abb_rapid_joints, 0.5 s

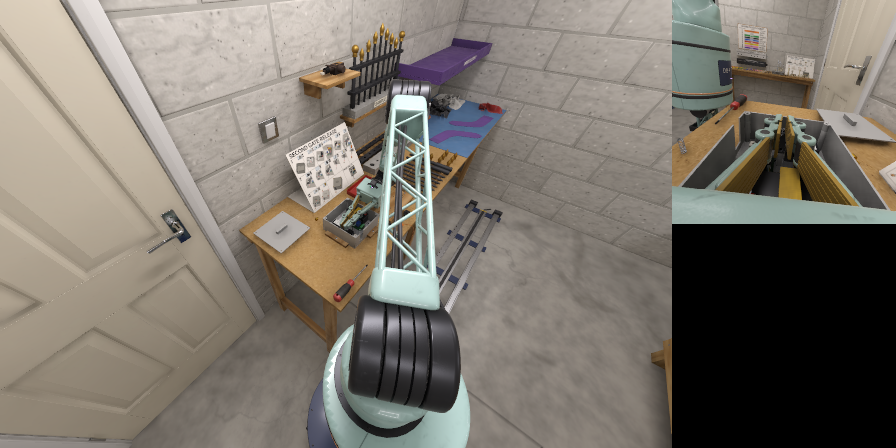R joints 61 75 81 28 99 11, 452 -429 891, -1 98 -21, 100 1 0, 7. Torso joints 223. Base. Head -51 47. Camera 31 148 1652, 43 -53 -73, -77 -64 0
MoveAbsJ [60.8,75.2,81.0,28.4,99.0,11.4], vmax, fine, tool0;
g_MoveTo 7.5;
Set_torso [223.2];
Set_base [0.0,0.0,0.0];
Set_head [-50.6,47.0];

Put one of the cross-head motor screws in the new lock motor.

MoveAbsJ [60.9,75.2,81.3,28.7,98.4,11.1], vmax, fine, tool0;
g_MoveTo 0.0;
Set_base [0.0,-0.1,0.0];
